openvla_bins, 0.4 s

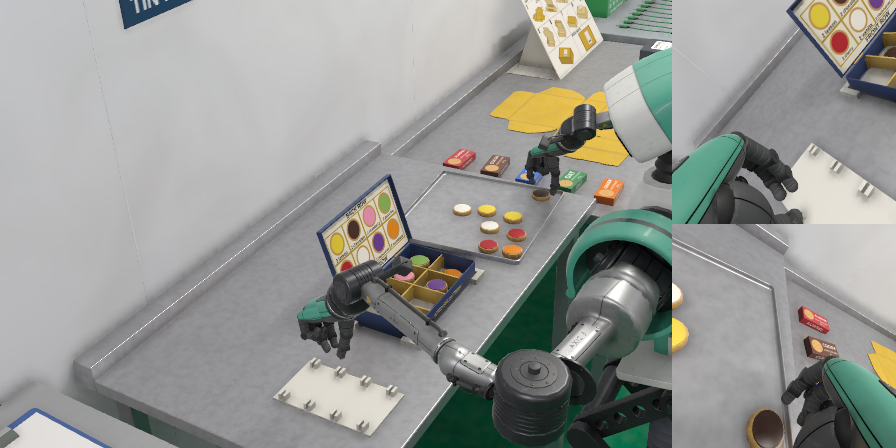R 495 -95 2182, 7 86 51, -54 -40 74, 35, tips 15 12 125, 15 81 126, 6 43 74, -10 40 66, -21 39 59. L -1 210 1549, 7 86 51, 60 37 -71, 14, tips 15 -32 124, 23 -62 126, 7 -61 125, -10 -40 66, -21 -39 59. Base. Camera 1089, -7 -86 -50

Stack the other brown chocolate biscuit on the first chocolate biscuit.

129 141 135 128 128 128 92 128 128 128 128 128 128 128 128 128 128 128 128 128 128 128 128 128 128 128 128 128 37 128 128 128 128 128 128 128 128 128 128 128 128 128 128 128 128 128 128
